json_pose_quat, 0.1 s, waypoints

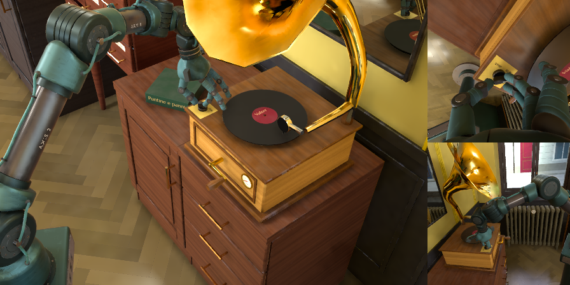R 462 -505 927, -18 -15 -97, -35 -91 21, 19, tips 0 -19 143, 35 78 145, 12 19 148, -12 16 146, -35 78 145. Camera -673 -360 1840, 71 -12 -69, -16 -99 0
{"arm": {"position": [0.462, -0.505, 0.927], "rotation": [0.091, 0.975, -0.189, -0.074], "gripper": 0.019, "thumb": [0.000, -0.019, 0.143], "index": [0.035, 0.078, 0.145], "middle": [0.012, 0.019, 0.148], "ring": [-0.012, 0.016, 0.146], "little": [-0.035, 0.078, 0.145]}}

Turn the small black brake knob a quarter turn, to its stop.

{"arm": {"position": [0.448, -0.466, 0.970], "rotation": [0.095, 0.974, -0.189, -0.076], "gripper": 0.035, "thumb": [0.000, -0.030, 0.144], "index": [0.035, 0.090, 0.139], "middle": [0.012, 0.030, 0.146], "ring": [-0.012, 0.027, 0.146], "little": [-0.035, 0.091, 0.138]}}
